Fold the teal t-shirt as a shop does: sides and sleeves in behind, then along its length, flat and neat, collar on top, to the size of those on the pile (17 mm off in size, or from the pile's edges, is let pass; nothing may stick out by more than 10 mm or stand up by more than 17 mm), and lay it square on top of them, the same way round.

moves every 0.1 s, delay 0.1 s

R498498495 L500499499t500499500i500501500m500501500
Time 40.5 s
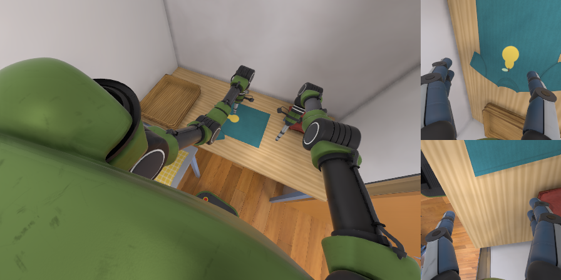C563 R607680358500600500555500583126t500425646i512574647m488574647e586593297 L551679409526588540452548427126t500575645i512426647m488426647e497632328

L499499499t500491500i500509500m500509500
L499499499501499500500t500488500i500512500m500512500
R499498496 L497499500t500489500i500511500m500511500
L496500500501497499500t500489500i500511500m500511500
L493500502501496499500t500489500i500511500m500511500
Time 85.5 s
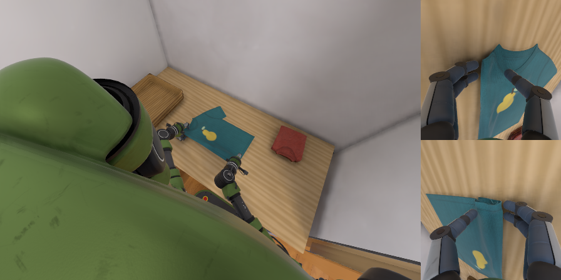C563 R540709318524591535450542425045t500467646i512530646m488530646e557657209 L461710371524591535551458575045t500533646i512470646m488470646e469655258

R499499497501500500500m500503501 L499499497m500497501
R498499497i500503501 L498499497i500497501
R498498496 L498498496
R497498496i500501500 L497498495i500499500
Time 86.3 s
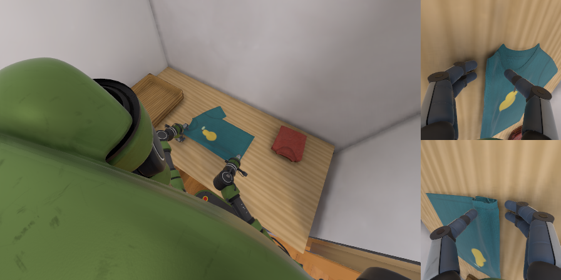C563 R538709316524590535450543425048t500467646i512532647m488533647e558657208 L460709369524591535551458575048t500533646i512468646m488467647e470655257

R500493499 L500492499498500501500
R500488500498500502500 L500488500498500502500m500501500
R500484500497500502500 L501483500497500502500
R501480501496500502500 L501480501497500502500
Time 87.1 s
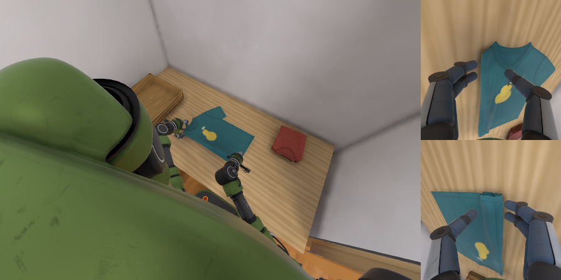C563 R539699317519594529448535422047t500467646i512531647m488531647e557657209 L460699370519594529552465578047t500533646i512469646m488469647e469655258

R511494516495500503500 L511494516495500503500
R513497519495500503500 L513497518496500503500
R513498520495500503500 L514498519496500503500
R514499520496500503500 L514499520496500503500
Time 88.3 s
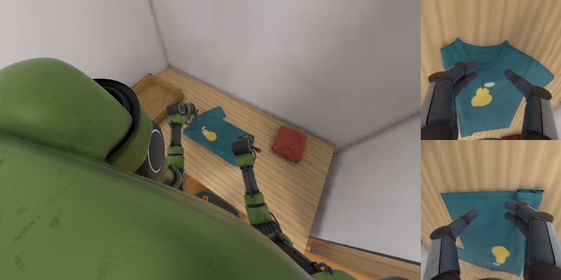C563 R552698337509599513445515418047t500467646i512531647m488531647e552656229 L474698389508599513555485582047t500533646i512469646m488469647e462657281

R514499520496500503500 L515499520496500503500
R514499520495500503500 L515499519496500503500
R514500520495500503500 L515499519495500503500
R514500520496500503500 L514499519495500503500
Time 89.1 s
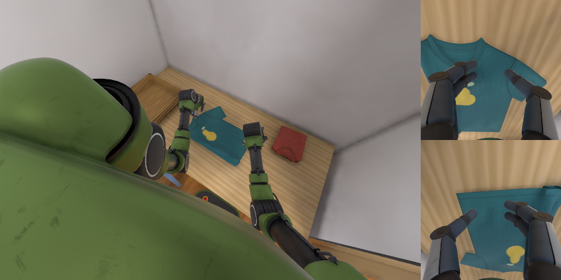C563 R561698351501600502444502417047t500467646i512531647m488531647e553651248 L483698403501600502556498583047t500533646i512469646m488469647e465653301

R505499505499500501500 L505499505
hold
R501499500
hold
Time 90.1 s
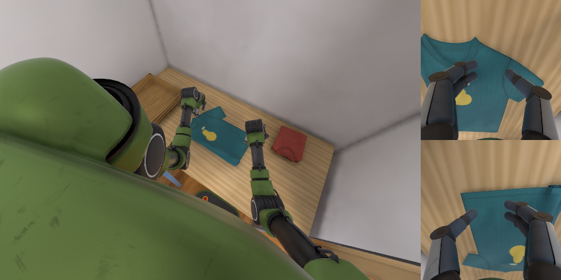C563 R563699353500600501444500417047t500467646i512531647m488531647e554649252 L485699405500600500556500583047t500533646i512469646m488469647e465652305

R500512498 L500512498
R500513498 L501512498
R500513498 L501512498
R500513498 L501512499
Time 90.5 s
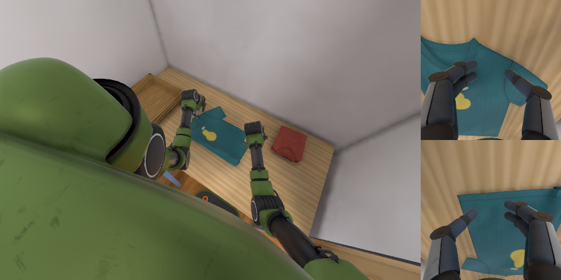C563 R563703353500600500444500417047t500467646i512531647m488531647e554649251 L485704405500600500556500583047t500533646i512469646m488469647e465652304

R500512499500500500500 L500512499
R500512499 L500512499
R500511499 L500510499
R500509498 L500508499500500501500
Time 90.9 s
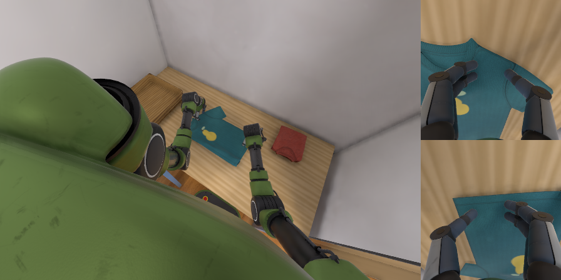C563 R563709353500600500444500417047t500467646i512531647m488531647e554649252 L485709405500600500556500583047t500533646i512469646m488469647e465652304

R500505498 L500504498
R500502498
L500500498500500500500
hold
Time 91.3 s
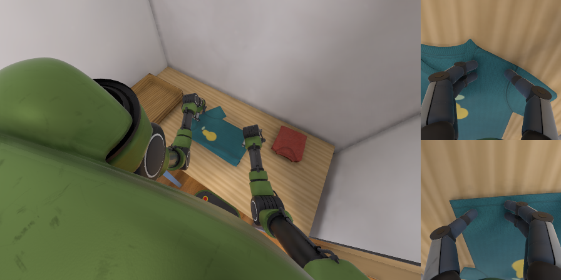C563 R563711353500600500444500417047t500467646i512531647m488531647e554649251 L485711405499600500556500583047t500533646i512469646m488469647e466652304

hold
hold
R500500499 L500500499
R500501499 L501501499
R500502499 L501502499
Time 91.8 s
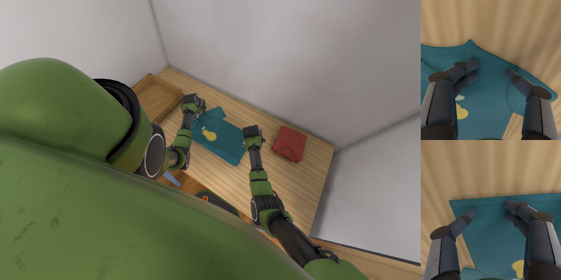C563 R563711353500600500444500417047t500467646i512531647m488531647e554649251 L485711405500600500556500583047t500533646i512469646m488469647e466652304

R500503499 L501503499
R500503499 L500504499
R500504499 L500504499
L500504499
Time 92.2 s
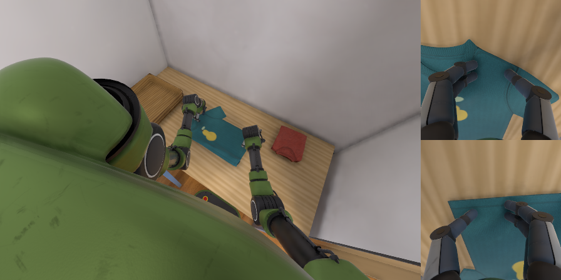C563 R563712353500600500444500417047t500467646i512531647m488531647e554649252 L485712405500600500556500583046t500532645i512469646m488469646e466652305

R501503499
hold
Rt500501500
Rm500500499
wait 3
R500502498t500505500i500495500m500496501 L499503498t500495500i500505500m500505500
R499502497 L498503496
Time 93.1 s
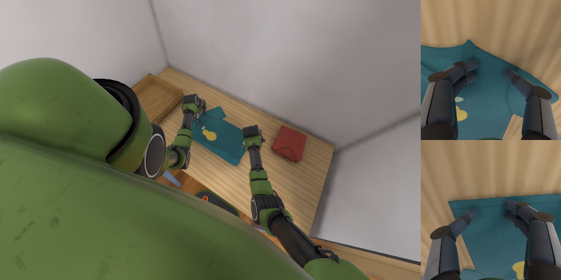C563 R563712354500600500444500417046t500468645i512532646m488531646e554649253 L485712406500600500556500583046t500532645i512469646m488468646e466652306

R498503496t500505500 L498503495
R497503495t500505500i500495500m500495500 L498503494t500495500i500505500m500504500
R497502494t500505500i500495500m500495500 L498502494t500495500m500504500
R497502494t500505500m500495500 L497503494t500495500i500504500m500504500
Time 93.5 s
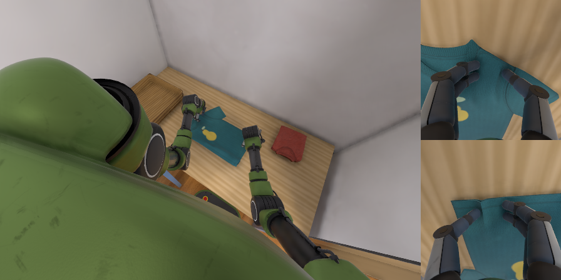C563 R562712353500600500444500417037t500473645i512527646m488527646e554649252 L485712405500600500556500583037t500528645i512473646m488473646e465652305

R498503495t500505500i500496500m500495500 L497503494t500495500i500504500m500504500
R498503495t500505500i500496500m500496500 L497503494t500496500i500504500m500504500
R498503494t500505500i500496500m500496500 L497503494t500496500i500504500
R498502494t500505500i500496500m500496500 L497503494t500496501i500503501m500503501
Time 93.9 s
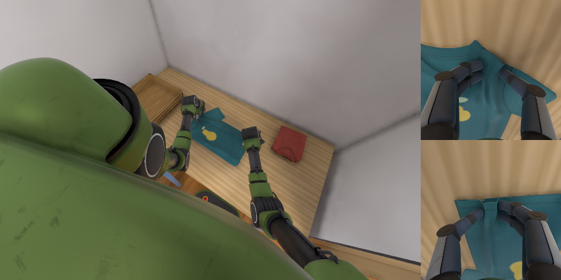C563 R561712352500600501444500417026t500479645i512522646m488522646e553650250 L484712404500600501556500583027t500522645i512479646m488478646e465653303

R498502494499500500500t500505500m500496500 L497503494t500496500i500503501m500503501
R498503494t500504500i500497501m500496501 L497503494t500495500i500504501m500503501
R497503494t500504500i500497501m500497501 L497503494t500495500i500504500m500504500
R497503494t500504501i500497501m500496501 L497503494t500495500i500504500m500504500
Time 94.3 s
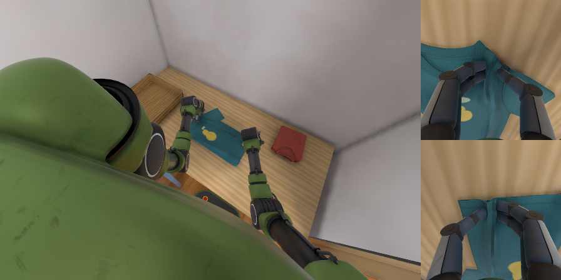C563 R561712350500600500444500417015t500484645i512517646m488516646e553650249 L483712403500600501556500583017t500518645i512484646m488483646e465653302

R497503494t500504500i500496500m500496500 L497503494t500495500i500504500m500504500
R498504494t500505500i500496500m500496500 L497503494t500495500i500504501m500503501
Rt500505500i500496500m500496500 Lt500496500i500503501m500503501
R499503496t500505500i500496500m500496500 Lt500496501i500504501m500503501
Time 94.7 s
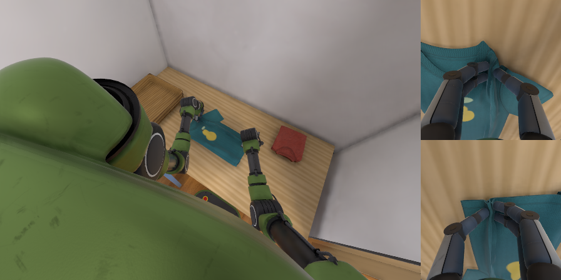C563 R560712349500600500444500417005t500489645i512512646m488511646e553651248 L482712401500600501556500583006t500512645i512489646m488488646e465654300

Rt500499500i500496500m500496500 Lt500496500i500504500m500504500
Ri500496500m500495500 Lt500495500i500505500m500505500
R500503498i500495500m500495500 Lt500500499i500506500m500505500
Ri500495500m500495500 Lm500506499
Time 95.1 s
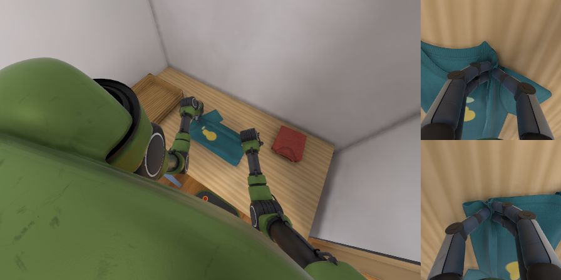C563 R560712349500600500444500417002t500490645i512509647m488508647e553651248 L482712401500600501556500583001t500510646i512492647m488491647e465654300

Ri500495500m500494500 Li500502499m500507499
Ri500494500m500494500
Ri500496499m500498499 Lt500499499m500504499
Rt500510496i500492496m500492496 Lt500491496i500508497m500507497
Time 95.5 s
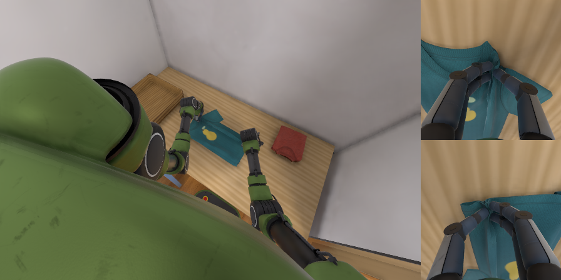C563 R560712349500600500444500417000t500487646i512505647m488504648e553651248 L482712401500600500556500583001t500512646i512494647m488495647e465654301

Rt500519491i500486493m500486493 Lt500482491i500515493m500513493
Rt500525487i500482490m500481490 Lt500476487i500520490m500518490
Lm500517491
Lt500477488
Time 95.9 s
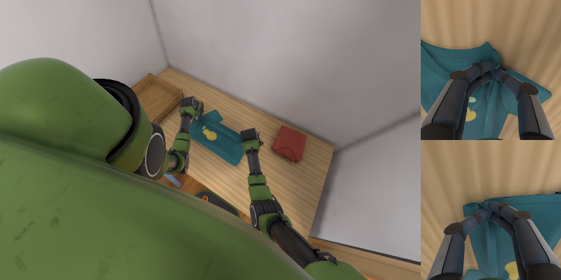C563 R560712349500600500444500417000t500490645i512503646m488503646e553651248 L482712401500600500556500583000t500511645i512496646m488496646e465654300

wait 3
R501502498
R501501498 L499502498
R500499498 L499500498
R500496497 L499497498
R500492497 L498493497
R500488496 L497488497i500518491
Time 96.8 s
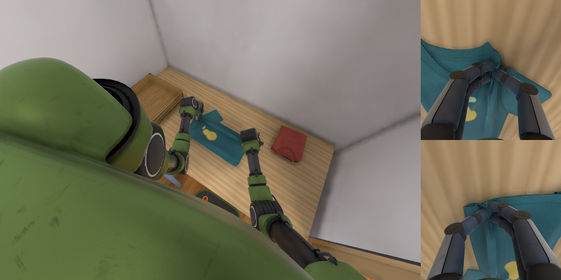C563 R559711348500600500444500417000t500490645i512503646m488503646e553651247 L482711400500600500556500583000t500511645i512496646m488496646e464654300

R499483495 L497483496
R499481494 L497479495
R498478493 L496477494
R497477493 L496477493
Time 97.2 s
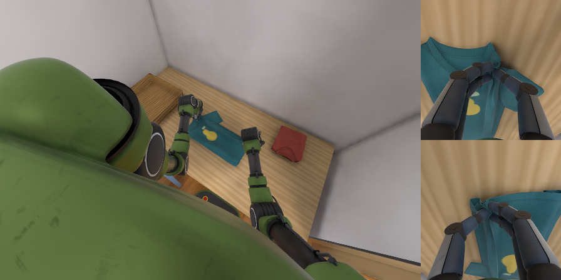C563 R559706347500600500444500417000t500490645i512503646m488503646e553652246 L481706399500600500556500583000t500511645i512496646m488496646e464654299

R496477492 L495477493
R496477491 L495477492499500500500
R495478490 L494476491
R495478490 L494476490
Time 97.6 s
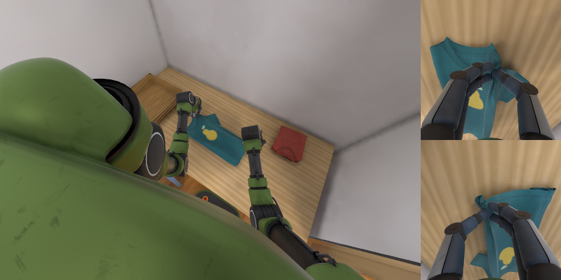C563 R558698344500600500444500417000t500490645i512503646m488503646e553652244 L479698397500600500556500583000t500511645i512496646m488496646e464654297

R495478489 L494477490
R494478489 L494478489
R493478489 L494479489
R493479488 L493479488
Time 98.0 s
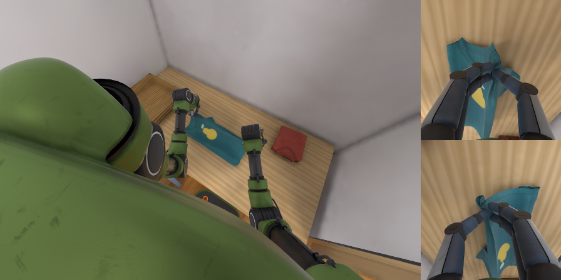C563 R555690341500600500444500417000t500490645i512503646m488503646e552653242 L477690394500600499556501583000t500511645i512496646m488496646e463655296

R493480487 L492480487
R492481485 L491480486
R491482485 L491481485
R490483484 L491482484
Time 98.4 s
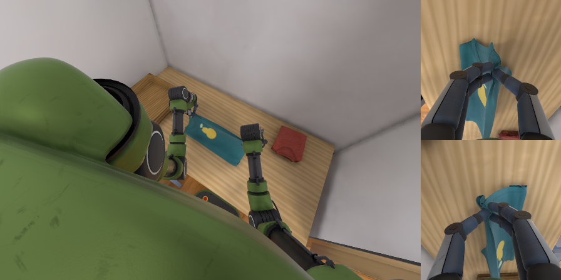C563 R553683337500600500444500417000t500490645i512503646m488503646e552653240 L474684390500600499556501583000t500511645i512496646m488496646e463655294

R491483484 L490483484500500500500
R490483483 L490483484
R490485483 L489484483
R489486482 L489486482
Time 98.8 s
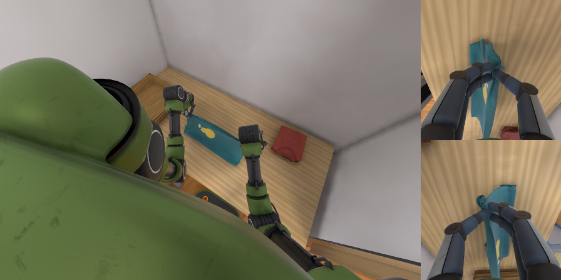C563 R549677332500600500444500417000t500490645i512503646m488503646e551654238 L470678385500600500556500583000t500511645i512496646m488496646e462656291

R489488481 L489488481
R488489481 L488489481
R489491480 L488490481
R489492481 L489491481
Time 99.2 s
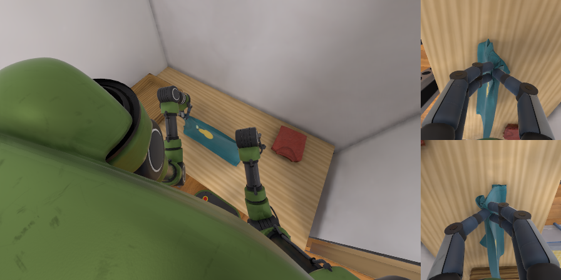C563 R545673326500600500444500417000t500490645i512503646m488503646e550655235 L466674379500600500556500583000t500511645i512496646m488496646e462656287

R490493483 L490492484
R492494486 L492493486
R494495489 L493495489
R496496492 L495496491
